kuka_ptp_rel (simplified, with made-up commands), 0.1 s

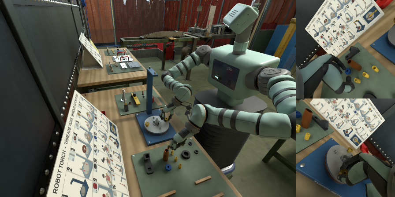R joints 63 23 -65 108 68 -129 137, 460 8 59, 0 0 -100, 99 -16 0, 14, tips 14 27 104, 21 50 105, 4 56 105. L joints 82 70 -88 119 63 -79 117, 514 228 85, 0 0 -100, -98 -19 0, 12, tips 14 -22 90, 14 -56 91, 5 -37 62. Torso joints 210. Base. Camera 781 569 624, -28 -79 -55, -95 32 1

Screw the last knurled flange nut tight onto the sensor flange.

R: PTP_REL {A1 0.01, A2 -0.03, A3 0.00, A4 -0.05, A5 0.00, A6 0.01, A7 -0.02}
R: GRIP(0.3)
L: PTP_REL {A1 -0.01, A2 0.01, A3 0.00, A4 -0.03, A5 -0.01, A6 0.05, A7 -0.04}
L: GRIP(12.3)
